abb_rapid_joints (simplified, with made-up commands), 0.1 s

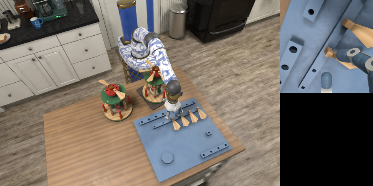R joints 3 57 -1 53 2 68 -5, 687 -38 76, 4 1 -100, 100 0 4, 95, tips 0 -115 125, 23 13 147, -23 13 147. Torso joints 571. Base. Camera 1165 -352 1033, -59 16 -79, 36 93 -8
MoveAbsJ [3.1,57.0,-1.4,52.9,2.0,67.9,-4.8], v10, fine, tool0;
g_MoveTo 95.4;
Set_thumb [0.0,-114.8,124.9];
Set_index [22.6,12.6,146.7];
Set_middle [-22.8,13.3,146.7];
Set_torso [571.2];
Set_base [0.0,0.0,0.0];

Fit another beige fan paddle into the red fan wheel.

MoveAbsJ [3.2,57.2,-1.3,54.0,2.1,66.5,-4.9], v80, fine, tool0;
g_MoveTo 95.5;
Set_thumb [0.0,-114.7,124.8];
Set_index [22.8,12.8,146.8];
Set_middle [-22.9,13.4,146.7];
Set_base [0.0,-0.1,0.0];
